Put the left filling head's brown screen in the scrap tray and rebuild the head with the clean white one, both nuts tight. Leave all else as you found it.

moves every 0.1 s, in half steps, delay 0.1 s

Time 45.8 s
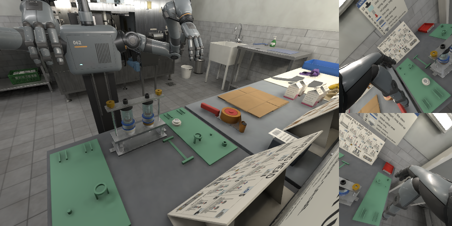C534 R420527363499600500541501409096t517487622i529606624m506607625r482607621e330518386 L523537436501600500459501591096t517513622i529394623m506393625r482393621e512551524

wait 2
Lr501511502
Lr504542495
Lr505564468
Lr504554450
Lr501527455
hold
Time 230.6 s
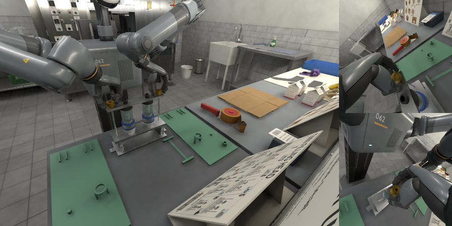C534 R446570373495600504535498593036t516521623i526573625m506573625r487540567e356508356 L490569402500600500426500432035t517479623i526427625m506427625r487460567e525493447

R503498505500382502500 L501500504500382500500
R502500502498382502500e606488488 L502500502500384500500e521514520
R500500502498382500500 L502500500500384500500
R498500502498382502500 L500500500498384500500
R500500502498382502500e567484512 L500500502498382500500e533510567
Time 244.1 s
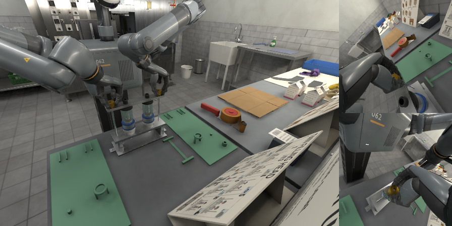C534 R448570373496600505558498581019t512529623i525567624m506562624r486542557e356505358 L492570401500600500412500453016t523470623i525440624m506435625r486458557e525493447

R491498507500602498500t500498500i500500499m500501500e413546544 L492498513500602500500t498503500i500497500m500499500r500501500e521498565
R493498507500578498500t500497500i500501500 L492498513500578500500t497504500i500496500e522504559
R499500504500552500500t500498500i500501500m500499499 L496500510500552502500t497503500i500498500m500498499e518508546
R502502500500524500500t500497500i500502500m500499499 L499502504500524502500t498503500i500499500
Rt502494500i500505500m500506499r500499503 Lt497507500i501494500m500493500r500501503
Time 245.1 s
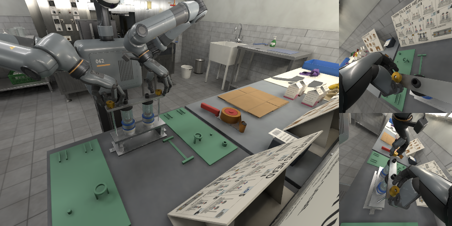C534 R447570373501600507597498524038t516519624i526573625m506574625r487540564e337515368 L491570402500600500403500523038t517481623i526426625m506427624r487460564e530493461

R498500500r500500502
R498496500t500497500i500504500m500504500 L498496500t500504500i500495500m500495500r500500501
R500488500t500491500i501510500m500509500 L500486500t500510500i501490500m500489500
R500474502t500489500i501511500m500511500 L500472500t500511500i501489500m500489500
R498458502t500491500 L502458502
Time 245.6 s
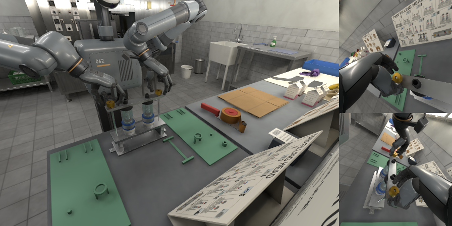C534 R447568373501600507597498524047t517515624i526579625m506579625r487540567e337515368 L491568402500600500403500523048t517485623i527421625m506420625r487460567e530493462

R489448504498502500500 L502448511
R474446508 L503446529
R455448512496500501500i500501500 L506448550
R436450519494500501500 L508450570
R425454521494500501500 L511454579
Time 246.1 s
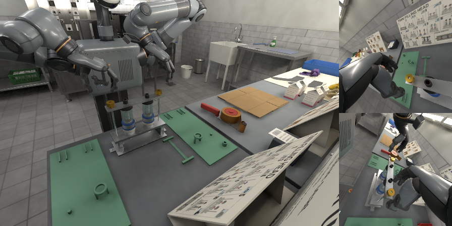C534 R440555375501600504597498523060t517509624i527585625m506585625r487540567e332518372 L492554410500600500403500523059t517491623i527415625m506415624r487460567e532493473

R430458518495500503500 L511460575502500500500
R445468513497500504500 L508470560
R464480508 L508480538
R479488504500498502500e495522503 L505488519
Re500508498 L501496508
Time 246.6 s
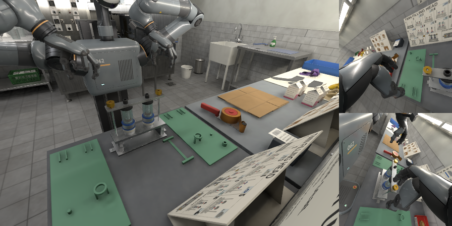C534 R425546379500600501597500523060t517508624i527585625m506585625r487540567e323530382 L495546426500600499403500523059t517491623i527415625m506415624r487460567e534500492

hold
hold
hold
R500500500
hold
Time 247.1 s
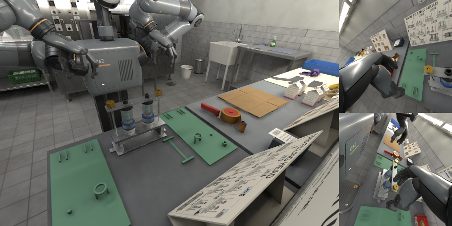C534 R424545379500600500597500524060t517508624i527585625m506585625r487540567e323531382 L495545426500600500403500523059t517491623i527415625m506415624r487460567e534500493

hold
hold
hold
hold
hold
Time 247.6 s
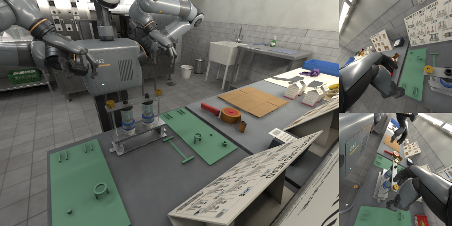C534 R424545379500600500597500524060t517508624i527585625m506585625r487540567e323531382 L495545426500600500403500523059t517491623i527415625m506415624r487460567e534500493

done
